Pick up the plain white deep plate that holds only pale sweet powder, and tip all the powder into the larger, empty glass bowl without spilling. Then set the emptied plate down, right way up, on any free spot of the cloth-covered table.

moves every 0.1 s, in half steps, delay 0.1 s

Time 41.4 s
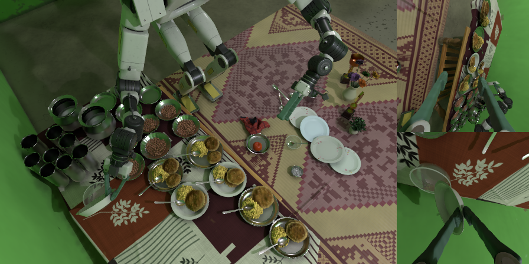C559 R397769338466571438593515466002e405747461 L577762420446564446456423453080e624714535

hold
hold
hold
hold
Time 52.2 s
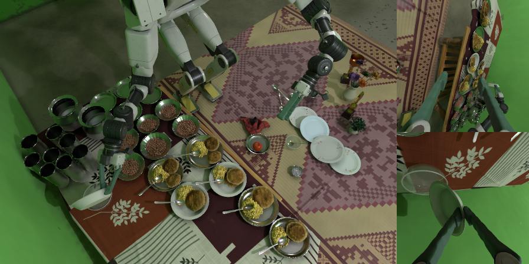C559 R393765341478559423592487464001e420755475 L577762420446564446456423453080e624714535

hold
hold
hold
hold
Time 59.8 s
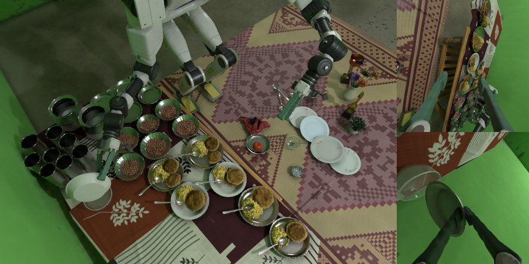C559 R386761353487515402583447481001e421759502 L577762420446564446456423453080e624714535

R494500513488502496500e494498520
R494500513488502496500e491496520
hold
R499500503
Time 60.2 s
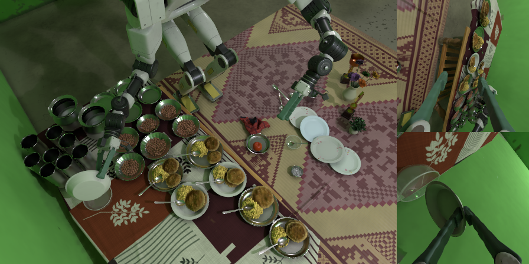C559 R385761356486507401581443484001e420758506 L577762420446564446456423453080e624714535

hold
hold
hold
hold
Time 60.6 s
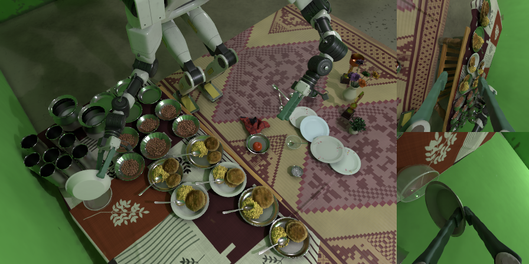C559 R385761356486507401581443484001e420758506 L577762420446564446456423453080e624714535

hold
hold
R507502493503496508500
R516504488508492516500
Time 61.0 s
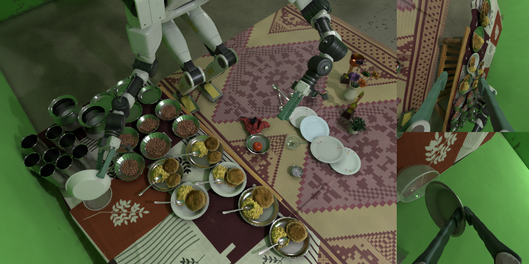C559 R385761356486507401581444484001e419758505 L577762420446564446456423453080e624714535

R519504485512490523500
R521504484514488526500
R525506479516486528500
R527506478517484530500
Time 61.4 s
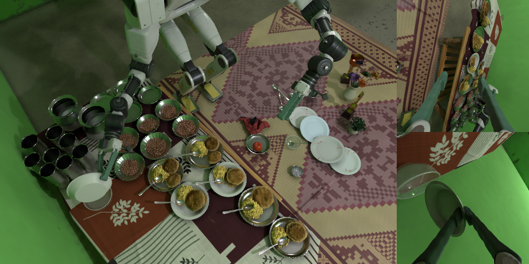C559 R389762353492515401591460487001e412757503 L577762420446564446456423453080e624714535

R527506478517484530500
R525506479517486530500
R525506479517486530500
R525506479517486530500
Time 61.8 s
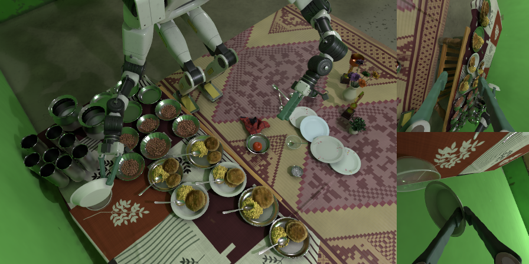C559 R394764348498524403598480493001e406755499 L577762420446564446456423453080e624714535

R527508478517486530500
R532510475517486530500
R534514471517486530500
R537518469517486530500
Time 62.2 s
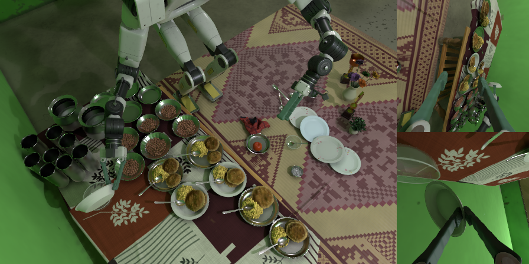C559 R401766343501537407600506503001e398752490 L577762420446564446456423453080e624714535

R539520468517484530500
R540520465517484530500
R540522465517486530500
R541522467517486530500
